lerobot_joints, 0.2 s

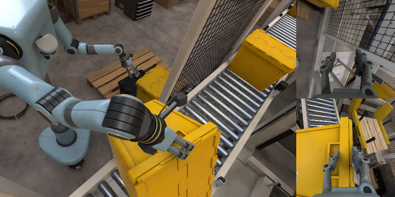R joints 94 33 44 26 -97 117, 668 -552 1639, 72 8 -69, 48 -76 43, 38. L joints 13 7 88 30 -63 -118, 584 208 1076, 60 -34 -73, 67 -28 68, 56. Torso joints 734. Camera 489 -727 2077, 16 58 -80, 98 -1 19
{"right_j1.pos": 93.7, "right_j2.pos": 33.3, "right_j3.pos": 44.1, "right_j4.pos": 26.0, "right_j5.pos": -97.4, "right_j6.pos": 116.9, "right_grip.pos": 36, "left_j1.pos": 13.4, "left_j2.pos": 7.0, "left_j3.pos": 87.5, "left_j4.pos": 29.7, "left_j5.pos": -63.4, "left_j6.pos": -118.4, "left_grip.pos": 54, "t1.pos": 734.2}

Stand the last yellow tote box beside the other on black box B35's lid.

{"right_j1.pos": 95.1, "right_j2.pos": 31.0, "right_j3.pos": 46.7, "right_j4.pos": 24.9, "right_j5.pos": -100.3, "right_j6.pos": 119.4, "right_grip.pos": 27, "left_j1.pos": 13.1, "left_j2.pos": 7.2, "left_j3.pos": 87.8, "left_j4.pos": 30.0, "left_j5.pos": -63.3, "left_j6.pos": -118.4, "left_grip.pos": 54, "t1.pos": 734.5}
